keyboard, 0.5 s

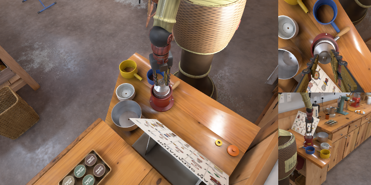R 28 725 536, 0 100 0, 98 0 20, 35. Base. Camera 921, -9 83 55, 99 11 0

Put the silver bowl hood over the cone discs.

> z15
